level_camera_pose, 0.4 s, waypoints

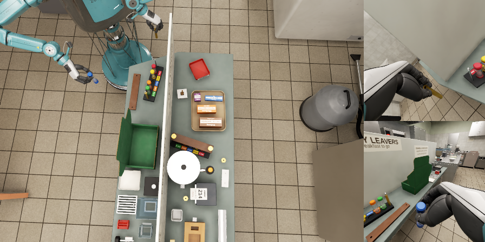R -499 1275 578, 64 77 9, 15 0 -99, 17, tips 15 28 124, 24 60 125, 6 61 125. L -151 1275 866, 0 100 -1, -98 0 20, 3, tips 14 -37 125, 25 -53 126, 6 -56 125. Base. Camera 1504, 0 97 25, 100 0 0
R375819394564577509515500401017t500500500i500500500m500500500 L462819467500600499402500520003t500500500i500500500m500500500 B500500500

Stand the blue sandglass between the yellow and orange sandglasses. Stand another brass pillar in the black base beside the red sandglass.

R375819394564577509515500401002t501514496i499493498m500495498 L462819467500600499402500520000t503485495i497510496m500507497 B543403578
